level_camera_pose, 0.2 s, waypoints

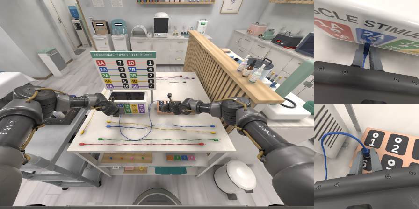R 45 623 602, -40 62 68, 86 0 50, 18. L -292 645 550, 0 84 55, 100 0 0, 15. Base. Head 0 45. Camera 692, 0 71 71, 100 0 0
R511656401460562568586500550018 L427661387500584555600500500015 B500500500 E500500

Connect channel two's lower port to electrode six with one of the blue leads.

R511655400460562568586500550027 L427661387500584555600500500027 E501500
